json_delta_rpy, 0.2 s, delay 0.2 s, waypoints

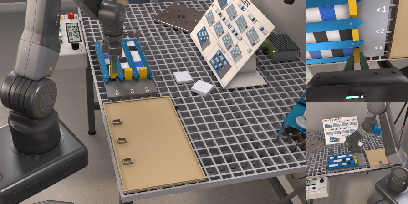R 443 122 932, 0 0 -100, -44 -90 0, 15. Camera -274 -863 1771, 53 56 -63, 76 -65 6

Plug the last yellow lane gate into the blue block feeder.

{"arm": {"position": {"x": -0.6, "y": -1.5, "z": -5.1}, "rotation": {"roll": 0.2, "pitch": -0.3, "yaw": 0.0}, "grip": 0.00}}
